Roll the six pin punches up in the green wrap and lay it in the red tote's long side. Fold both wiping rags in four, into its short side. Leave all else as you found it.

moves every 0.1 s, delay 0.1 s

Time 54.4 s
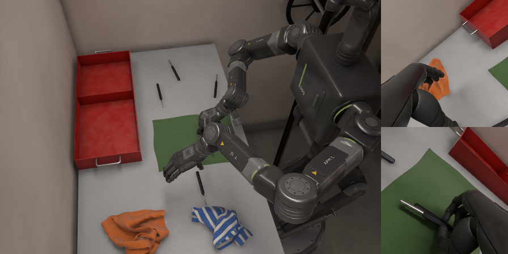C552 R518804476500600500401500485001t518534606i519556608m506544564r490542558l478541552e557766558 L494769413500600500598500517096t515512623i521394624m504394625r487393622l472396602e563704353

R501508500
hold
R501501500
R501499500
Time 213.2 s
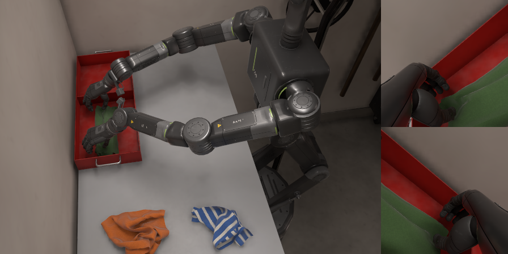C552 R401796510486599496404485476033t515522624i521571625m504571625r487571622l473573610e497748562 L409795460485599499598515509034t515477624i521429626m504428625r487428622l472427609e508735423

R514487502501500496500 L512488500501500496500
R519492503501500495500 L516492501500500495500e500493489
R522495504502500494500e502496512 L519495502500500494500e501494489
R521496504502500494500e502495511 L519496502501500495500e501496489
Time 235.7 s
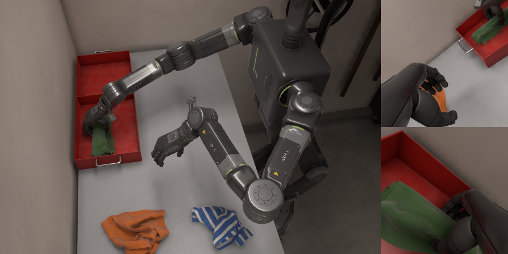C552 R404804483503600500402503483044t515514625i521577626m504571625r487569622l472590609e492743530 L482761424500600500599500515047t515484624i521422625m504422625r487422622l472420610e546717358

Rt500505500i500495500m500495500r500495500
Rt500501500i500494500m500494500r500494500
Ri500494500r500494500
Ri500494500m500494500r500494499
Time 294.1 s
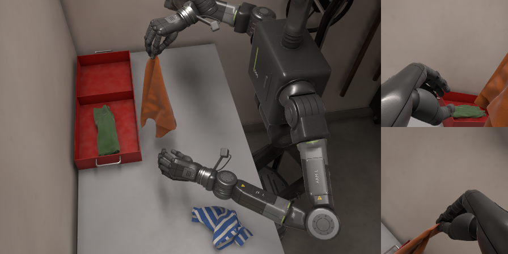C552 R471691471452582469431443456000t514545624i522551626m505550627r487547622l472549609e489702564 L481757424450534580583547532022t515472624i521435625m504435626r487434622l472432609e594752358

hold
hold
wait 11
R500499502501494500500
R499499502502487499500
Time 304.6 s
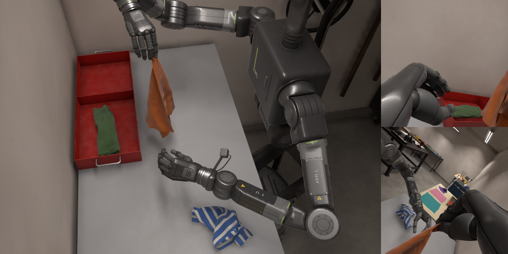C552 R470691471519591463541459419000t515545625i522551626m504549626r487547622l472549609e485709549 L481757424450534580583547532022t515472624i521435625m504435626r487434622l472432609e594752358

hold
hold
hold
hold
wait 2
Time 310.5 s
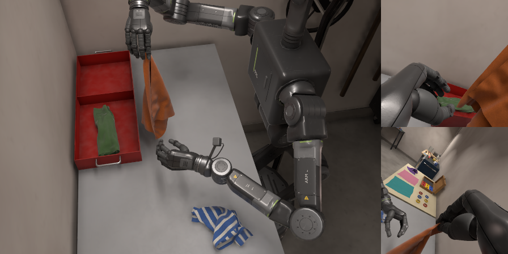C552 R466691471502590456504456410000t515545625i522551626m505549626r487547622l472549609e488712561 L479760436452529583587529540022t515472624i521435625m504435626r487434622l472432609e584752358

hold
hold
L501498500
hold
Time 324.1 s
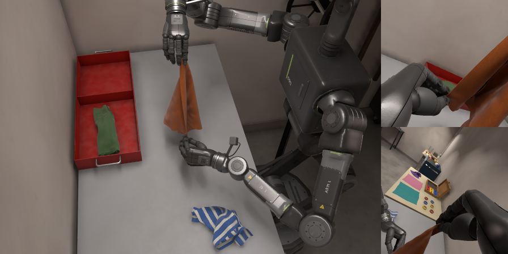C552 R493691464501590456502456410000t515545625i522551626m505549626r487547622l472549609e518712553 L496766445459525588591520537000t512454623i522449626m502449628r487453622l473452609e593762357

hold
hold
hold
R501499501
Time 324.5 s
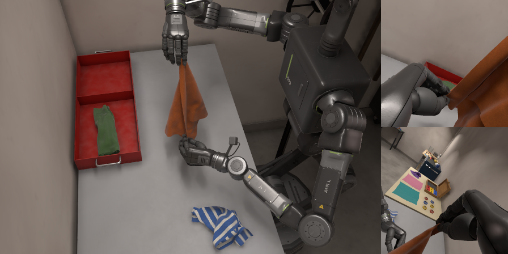C552 R493691463501590456502456410000t515545625i522551626m505549626r487547622l472549609e518712553 L496766445459525588591520537000t512454623i522449626m502449628r487453622l473452609e593762357

R500499502 L500496499498500501500
R497499504499500500500 L500486496492499504500
R495499506498500500500 L499477492487497506500
R493500508497500500500 L499473491484496507500
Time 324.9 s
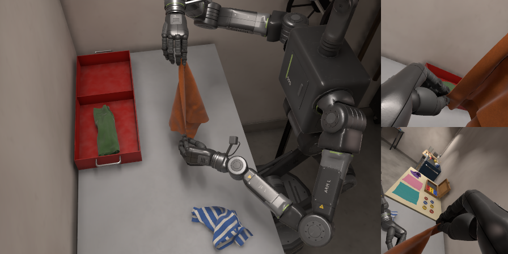C552 R492691464501589455502455411000t515545625i522551626m505549626r487547622l472549609e518713553 L495763443457530585590526536000t512454623i522449626m502449628r487453622l473452609e591757355

R493500508497499500500 L499473491483497507500
R493500509497499500500 L498473491483497508500
R493501509 L497473490483497508500
R492503511498500500500 L497474491483497507500e490473490
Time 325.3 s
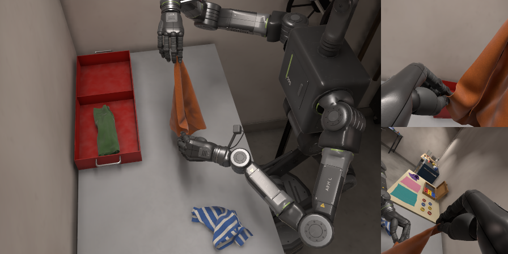C552 R489691467502588452503452412000t515545625i522551626m505549626r487547622l472549609e518715555 L494753439449543574584543533000t512453623i522449626m502449628r487453622l473452609e588747350

R491505513497500500500 L495474491483497505500m503516490
R488508516496500500500 L493474491483498502500
R486510520496500500500 L491475491482499499500
R484513522496500500500 L491476491482500498500
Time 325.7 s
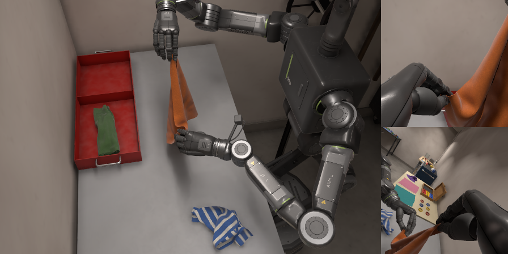C552 R484694472502585448503448415000t515545625i522551626m505549626r487547622l472549609e519719557 L491744434444556561580555524000t513453622i522449626m503448628r487453622l473452609e582735347

R484514523497500500500 L490477491482499498500
R484515523497500499500 L490479491482499497500t508466479
R484515523496500499500 L489479492482499497500
R484517522496500500500 L489481493482499497500e485471503
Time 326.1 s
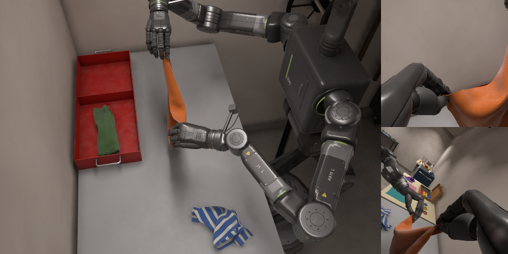C552 R478700482502583444503444417000t515545625i522551626m505549626r487547622l472549609e521724561 L486736430446571544582556510000t512452622i522449626m504448628r487453622l473452609e577722346

R484518520497500500500 L488483494483499497500e485472504
R484520518497501500500 L487484493485500494500
R485522516496501500500 L487486494488501490500
R486522513496501500500e505511504 L487488495489502489500
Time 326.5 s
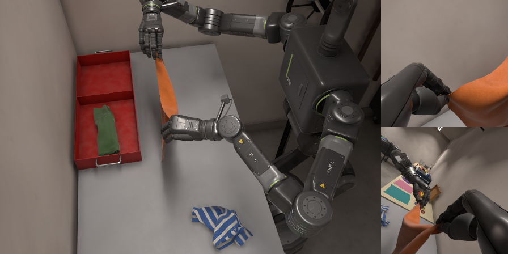C552 R471708489502580440503440420000t515545625i522551626m505548626r487547622l472549609e523729563 L481730426450583526585552498000t512452622i522449626m504448628r487453622l473452609e571711349

R486524512496501500500 L486489496489502489500
R486525511497501500500 L486491496489502490500
R485526511497501500500 L486491496489502489500
R485525511496502500500 L486492496489501489500
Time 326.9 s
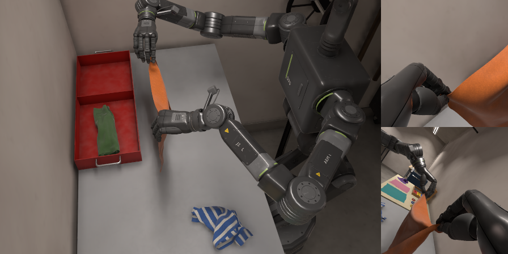C552 R465718494501577436502436423000t515545625i522551626m505548626r487547622l472549609e525734563 L475727424464592514592538489000t512451622i522449626m504448628r487453622l473452609e564702354

R488522510 L488492497490501491500
R494513506498501500500 L493495498494501495500
R499503502
hold
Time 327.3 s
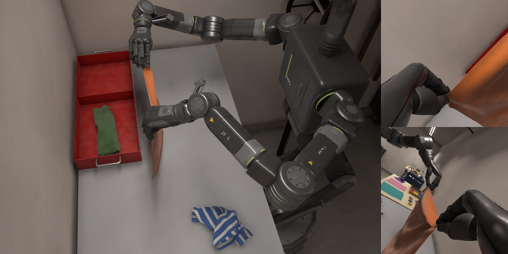C552 R460726498500574433501433426000t515545625i522551626m505549626r487547622l472549609e525736562 L471725423475597504595526484000t512451622i522449626m504448628r487453622l473452609e560698359

hold
hold
hold
hold
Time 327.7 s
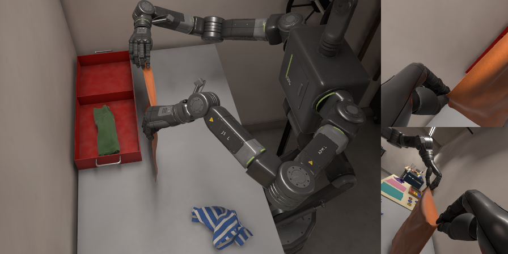C552 R460725497500574433501433426000t515545625i522551626m505549626r487547622l472549609e525736562 L471725423474597504595526484000t512451622i522449626m504448628r487453622l473452609e560698359

hold
hold
hold
hold
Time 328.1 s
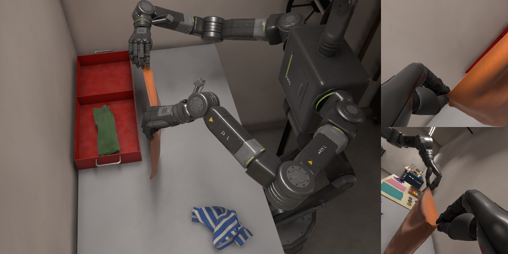C552 R460725497500574433501433426000t515545625i522551626m505549626r487547622l472549609e525736562 L471725423474597504595526484000t512451622i522449626m504448628r487453622l473452609e560698358

hold
hold
hold
hold
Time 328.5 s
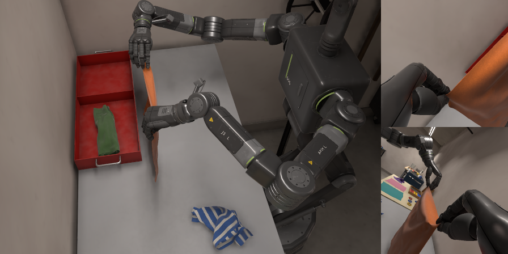C552 R460725497500574433501433426000t515545625i522551626m505549626r487547622l472549609e525736562 L471725423474597504595526484000t512451622i522449626m504448628r487453622l473452609e560698359

hold
hold
hold
hold
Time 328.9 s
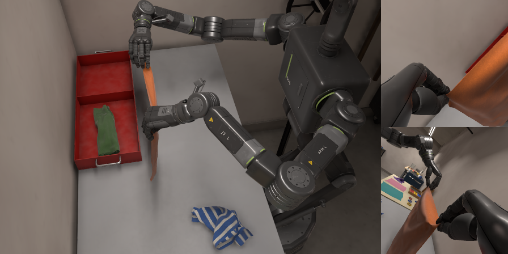C552 R460725497500574433501433426000t515545625i522551626m505549626r487547622l472549609e525736562 L471725423474597504595526484000t512451622i522449626m504448628r487453622l473452609e560698359

hold
hold
hold
hold
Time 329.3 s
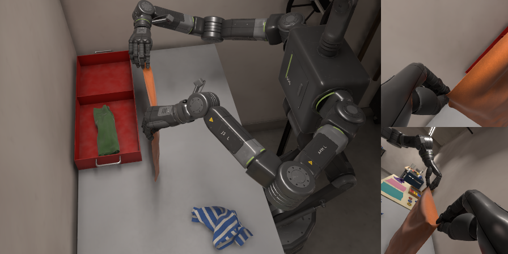C552 R460725497500574433501433426000t515545625i522551626m505549626r487547622l472549609e525736562 L471725423474597504595526484000t512451622i522449626m504448628r487453622l473452609e560698358

hold
hold
hold
hold
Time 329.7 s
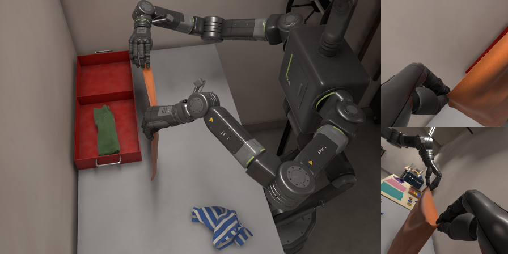C552 R460725497500574433501433426000t515545625i522551626m505549626r487547622l472549609e525736562 L471725423474597504595526484000t512451622i522449626m504448628r487453622l473452609e560698358

hold
hold
hold
hold
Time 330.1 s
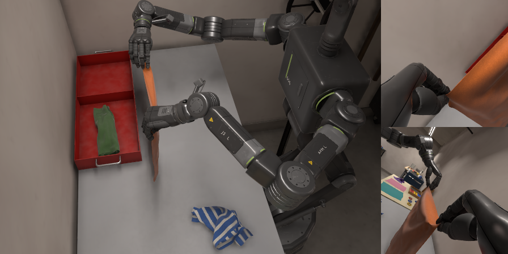C552 R460725497500574433501433426000t515545625i522551626m505549626r487547622l472549609e525736562 L471725423474597504595526484000t512451622i522449626m504448628r487453622l473452609e560698358

hold
hold
hold
hold
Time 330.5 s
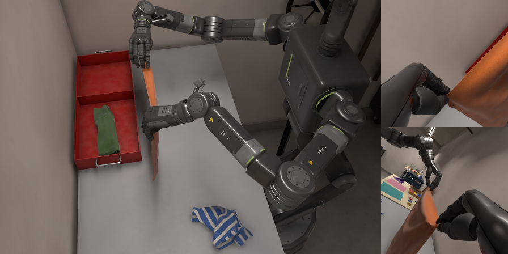C552 R460725497500574433501433426000t515545625i522551626m505549626r487547622l472549609e525736562 L471725423474597504595526484000t512451622i522449626m504448628r487453622l473452609e560698358

hold
R502505501500501500500 L502505501500498499500
R503512501500502500500 L502512502500497498500
R505516501500503500500 L504516503499496497500
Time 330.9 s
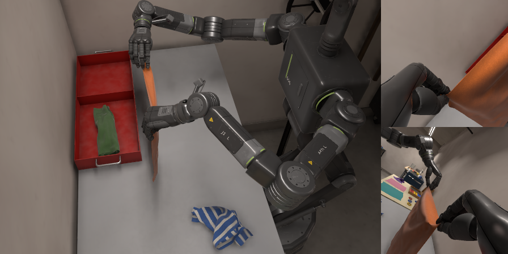C552 R460727497500574433500433426000t515545625i522551626m505549626r487547622l472549609e526738563 L471727423475597504596525485000t512451622i522449626m504448628r487453622l473452609e559699359

R508515501 L507515502499497497500
R513512501500501500500 L512512502500498497500
R517510502 L516510502500499497500
R518509502e513510515 L518509503500500497500
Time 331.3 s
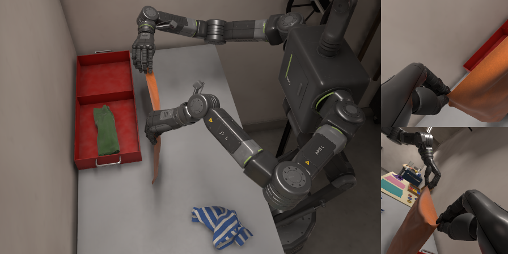C552 R463733498498574433498433426000t515545625i522551626m505549626r487547622l472549609e531744567 L474733424479598502597521489000t512451622i522449626m504448628r487453622l473452609e559701359

R519509503 L518509503e506499495
R518510503 L518510503500500497500
R519511503 L519510503499500497500
R520514503 L520514503499500496500
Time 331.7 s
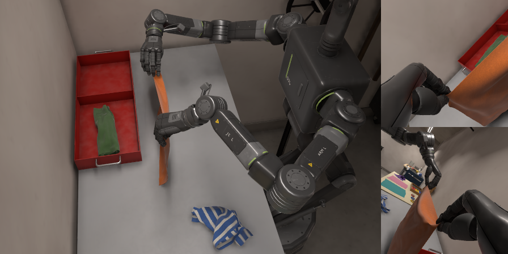C552 R471737499498574433498433426000t515545625i522551626m505549626r487547622l472549609e536748573 L482737425483598502598518489000t512451622i522449626m504448628r487453622l473452609e561701357

R521515504 L520516502500500496500
R521517503 L520517503500500496500
R521517503 L520517503500500496500
R521517503 L521517503499500496500
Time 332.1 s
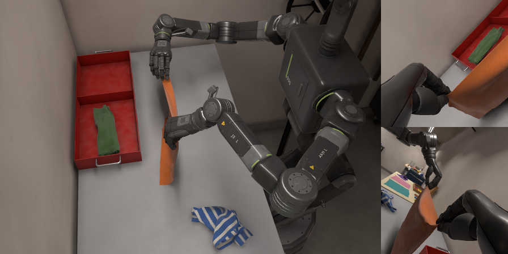C552 R479744500498574433498433426000t515545625i522551626m505549626r487547622l472549609e544753578 L490744426488599501599512489000t512451622i522449626m504448628r487453622l473452609e563703355

R521517503 L520517503499500496500
R520517503 L520517503500500496500
R520517503 L520517503500500496500
R521517504 L520517503500500496500
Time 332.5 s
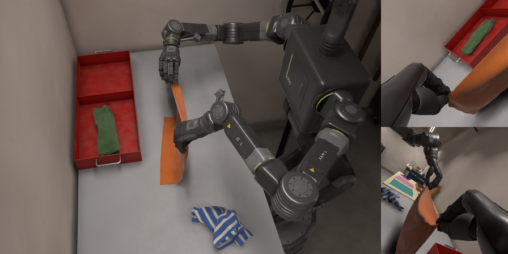C552 R487751501498574433498433426000t515545625i522551626m505549626r487547622l472549609e552757582 L498751428493600501599507489000t512451622i522449626m504448628r487453622l473452609e564706354

R520517504 L520517503500500496500
R519517503 L519517502499500496500e501502498
R518517502e518503511 L518517502499500496500
R518516502 L517516503500500496500
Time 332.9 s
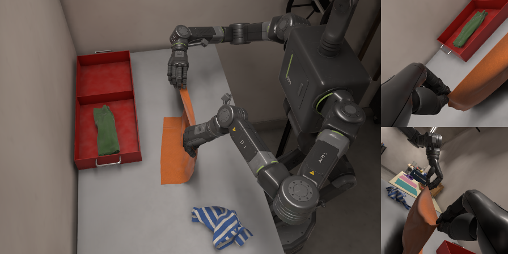C552 R494759502498574433498433426000t515545625i522551626m505549626r487547622l472549609e560759586 L505758429498600500599502489000t512451622i522449626m504448628r487453622l473452609e564707353

R518516503 L517517503500500496500
R517516503 L517517502500500496500
R518517503 L517517502500500496500
R517517502 L517517502500500496500
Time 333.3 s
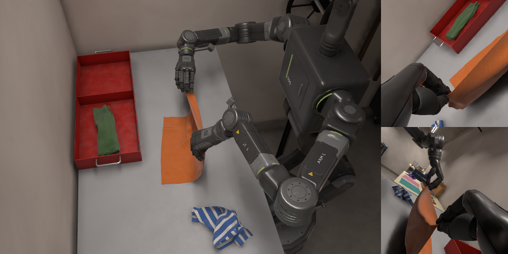C552 R501766503498574433498433426000t515545625i522551626m505549626r487547622l472549609e567761588 L512766430504600500599496489000t512451622i522449626m504448628r487453622l473452609e565711353

R517517502 L517517503499500496500
R517517503 L517517502499500496500
R516516503 L516516503
R511510501 L510510501500500498500
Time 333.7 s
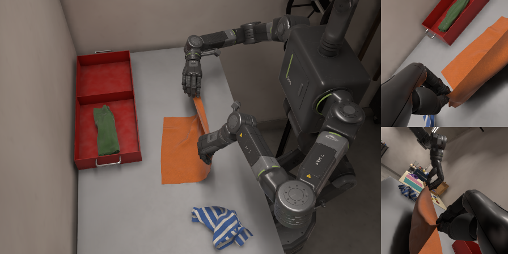C552 R508773504498574433498433426000t515545625i522551626m505549626r487547622l472549609e574762590 L519773431509600499599491489000t512451622i522449626m504448628r487453622l473452609e564714353

hold
hold
hold
hold
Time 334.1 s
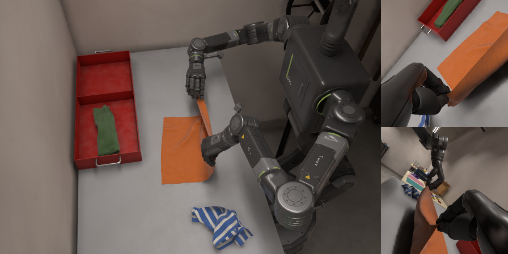C552 R510775504498574433498433426000t515545625i522551626m505549626r487547622l472549609e575763590 L521775431510599499599490489000t512451622i522449626m504448628r487453622l473452609e564715353

hold
R500499499
R500499498
hold
hold
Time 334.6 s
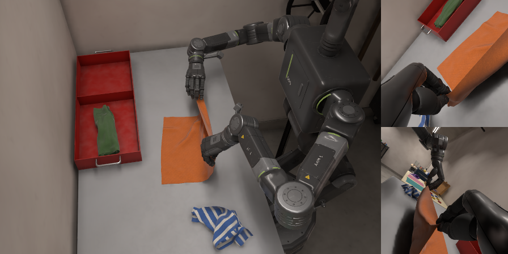C552 R510775504498574433498433426000t515545625i522551626m505548626r487547622l472549609e575763590 L521775431510599499599490489000t512451622i522449626m504448628r487453622l473452609e564715353

hold
R497501499500501500500 L493500498500500498500
R493503499 L485500497500500497500
R490504498500501500500 L479501497500500496500e491495507
R489505498500501500500 L479502497500500496500
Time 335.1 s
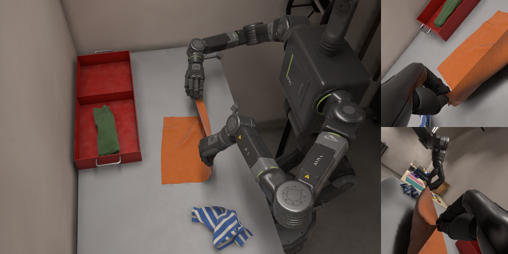C552 R508776504498574433498433426000t515545625i522551626m505548626r487547622l472549609e573764589 L517775430513599498598487489000t512451622i522449626m504448628r487453622l473452609e563714355

R487505497500502500500 L478502497500500496500
R485505497 L478503497500499496500
R483505497500502500500 L476505496499499495500
R482506497 L475506496499499495500
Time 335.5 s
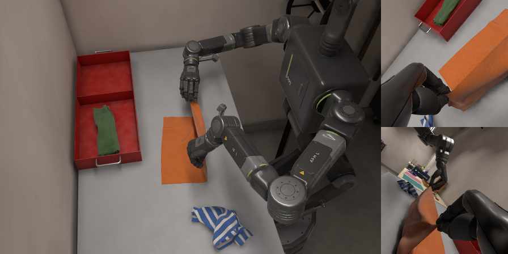C552 R502778503497574433496433426000t515545625i522551626m505548626r487547622l472549609e569766585 L508776430520598498597480490000t512451622i522449626m504448628r487453622l473452609e558714358

R480507497500502500500 L474506497500499495500
R479507497 L474507497500498495500
R480508497501502500500e486501489 L476509496500498495500
R482510497e486500490 L477511496499498495500
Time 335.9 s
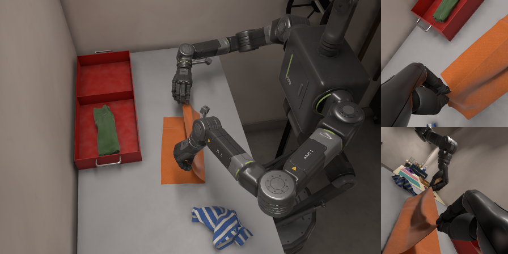C552 R493782502496574433495433426000t515545625i522551626m505548626r487547622l472549609e564767580 L497779429527596498596473491000t512451622i522449626m504448628r487453622l473452609e553715364

R482511497 L479513497499498496500
R484513497500501501500 L481514498500498496500
R484513498501502501500 L483515497500498496500
R486514498 L483516497500498495500e488505516
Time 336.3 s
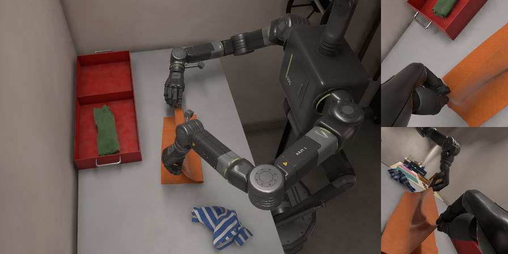C552 R486787501494574433494433426000t515545625i522551626m505549626r487547622l472549609e559769575 L489785428534594498594466494000t512451622i522449626m504448628r487453622l473452609e548718370

R486514498501501500500 L484517498500498495500
R487515498 L485517499500497496500
R489513499501501500500 L488515499500498497500
R493511499 L491514499500498497500
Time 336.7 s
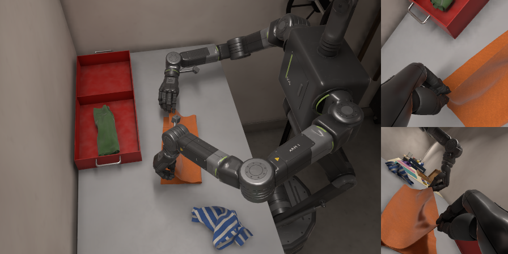C552 R480793501494575434493434425000t515545625i522551626m505549626r487547622l472549609e554770570 L482792427541591499591459497000t512451622i522449626m504448628r487453622l473452609e543721377

R495510499501501500500 L494512499
R495510499501501500500 L496513499500499498500
R495510499 L496512498500499498500
R496511499501501500500 L495513499500498498500
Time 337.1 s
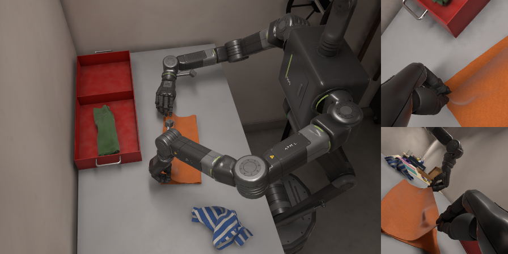C552 R477798501493576435492435425000t515545625i522551626m505549626r487547622l472549609e553770568 L479798427544590500590456498000t512451622i522449626m504448628r487453622l473452609e542725381

R496511499501501500500 L496513499499498498500
R496509499 L497512499499499498500
R498505499 L498507500500499499500
hold
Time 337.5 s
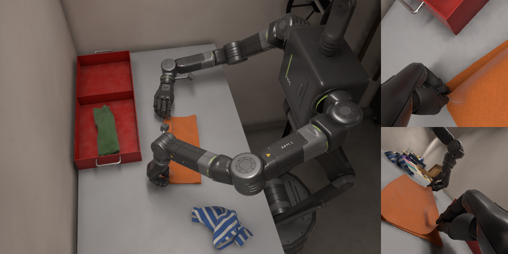C552 R475803501493576436491435424000t515545625i522551626m505549626r487547622l472549609e551771565 L477803427547588500588453501000t512451622i522449626m504448628r487453622l473452609e540728385

L501499499
hold
R501499500
L501499500
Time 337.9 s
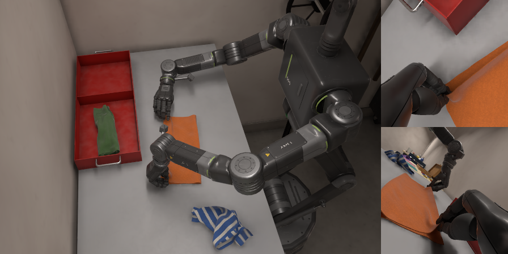C552 R475803501493576436491435424000t515545625i522551626m505549626r487547622l472549609e551771565 L477804427547588500588453501000t512451622i522449626m504448628r487453622l473452609e540728385

Rt506540476i496475487m501487492l500501500 Lt508468480l500499500
Rt504526486i498485493m500496496r499507501l498507501 Lt506479488i497517492m501511493r500495500l499495501
Rt501497498i500506499m499516501r499517501l497516502 Lt504501498i498498499m500498496r499486502l498487501
R501498500t500477500i498523500m501524500r499525500l500527500 L501498499t503518502i499492499m500488499r499484500l499486501
Rt499470500i497524500m501521500r500519500 Lt504522503i499487499m500486499r501490499l500485500
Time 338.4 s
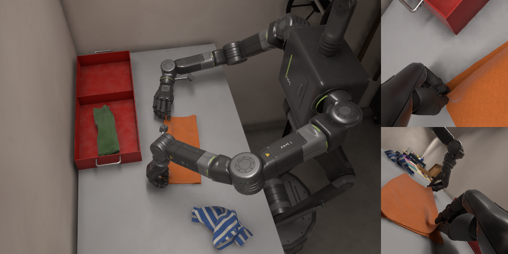C552 R475803501493576436491435424000t515544623i524554626m504556626r486558623l470559611e551771565 L477804427547588500588453501000t511451621i522447626m503445627r487445623l471443610e540728385

Rt500472500i498521499m501515498r502509499 Lt505524504i499486499m501490498r501493499l501493499
Rt499488500i499508499m500508499r501507499l501506499 Lt501510501i500492500m501497498l501496499
Rt499491501i499502500m500504500r501505499 Lt500501500i500498500m500501499
Rt499491501
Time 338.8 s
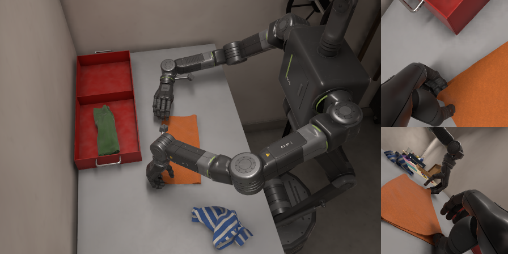C552 R475802501493576436491435424040t515522623i521577625m504576625r487574622l472578609e551771565 L477803427547588500588453501026t516474624i521433625m504434625r488435622l472433609e540728385

Rt499490501i500499500 Li500502500
Rt499490501
Rt499489501 L500499500
Rt499488501
R501502501
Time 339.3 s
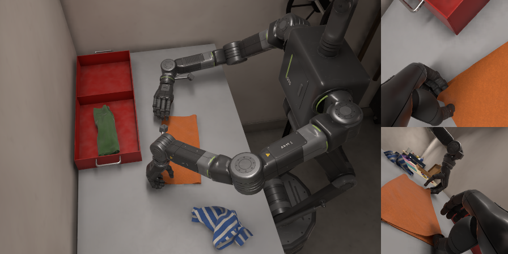C552 R475802501493576436491435424041t515520624i521576625m504577625r488577621l472579609e551770565 L477803427547588500588453501022t515472624i521436625m504435625r488435622l472433609e540728385

Rt499487501 L500498500
L499498500
R502502502t499487500
Rt499486500
L500499499
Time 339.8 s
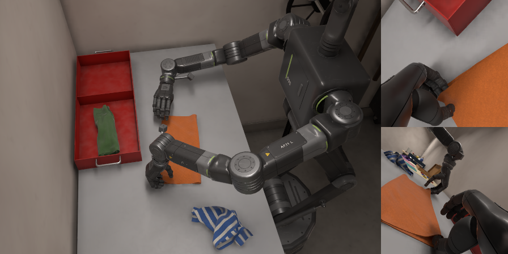C552 R475801501492576436491435424043t515519624i521576625m504577625r488577621l472579609e551770566 L477803427547588500588453501022t515472624i521436625m504435625r488435622l472433609e540728385

R501503501
R501503502t499487501 L499499500
R502502505 L497498500
R502501508 L494498499500500501500
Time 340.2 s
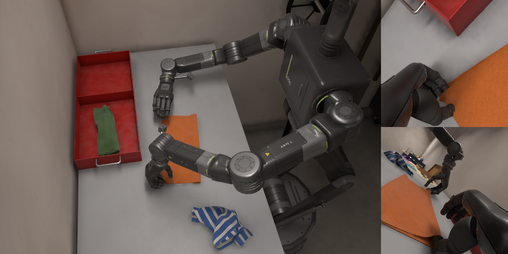C552 R475801502492576436491435424044t515517624i521576625m504577625r488577621l472579609e551770566 L476803427547588501588453501022t515472624i521436625m504435625r488435622l472433609e540728386

R502501511t499487500 L492497498
R502500512t499488500 L491497499500500502500
R502499512 L491497499
R502497511501500500500t499490500 L492495499500500502500
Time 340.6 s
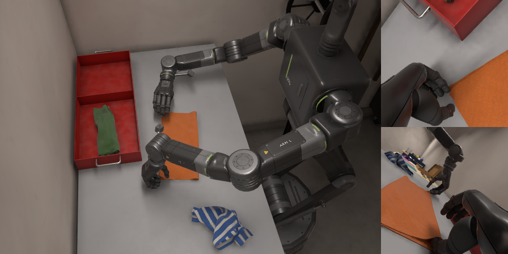C552 R475800506492576436491435424048t515514625i521576625m504577625r488577621l472579609e552769568 L472802426545589500589455501021t515472624i521436625m504435625r488435622l472433609e539728388

R503492509504499500500t499492500e500492511 L495488497500500505500
R504486506507499499500t500495500e499488514 L498480494499499509500
R504480501509498499500t501500500e497486513 L502474492499498511500
R505477497510498499500t501508500e495486511 L506472491500498511500
